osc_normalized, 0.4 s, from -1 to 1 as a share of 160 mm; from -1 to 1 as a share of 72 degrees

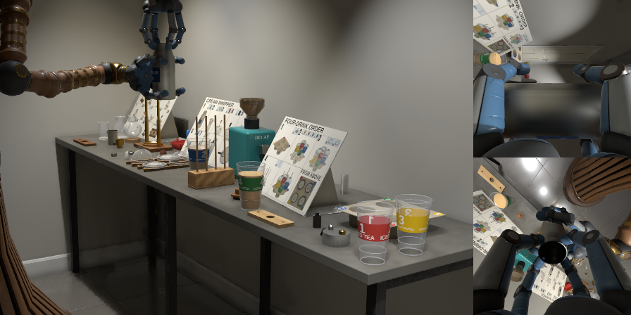R 538 33 531, 1 0 -100, -27 96 0, 51, tips 0 -35 178, 36 0 178, 0 36 179, -35 0 178. L 562 8 424, 70 -71 0, 50 49 71, 121, tips 0 70 179, 71 0 179, 0 -71 179, -71 0 179. Base. Camera 79 -2300 604, 29 94 -19, 96 -29 1

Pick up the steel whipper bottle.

[0.000, 0.000, 0.000, 0.000, 0.000, 0.000, 0.63, 0.000, 0.000, 0.000, 0.000, 0.000, 0.000, 0.001, 0.005, 0.006, 0.000, 0.000, 0.000, 0.057, -0.060, 0.001, 0.000, 0.000, 0.000, 0.10, 0.000, -0.091, 0.000, -0.087, 0.000, 0.000, 0.000, 0.087, 0.000, 0.087, 0.000, 0.000, 0.000, 0.000, 0.000]
